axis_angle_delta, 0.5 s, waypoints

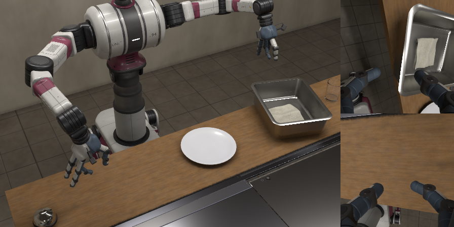R 655 -370 173, -1 24 -97, 4 -97 -24, 40, tips 0 -30 145, 23 100 132, 0 28 147, -23 103 129. L 376 596 192, 42 3 -90, 88 -23 41, 51, tips 0 35 145, 23 -102 129, 0 -33 146, -23 -103 129. Camera 1728 -638 1231, -70 36 -61, 47 89 -1

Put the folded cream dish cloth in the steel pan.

done
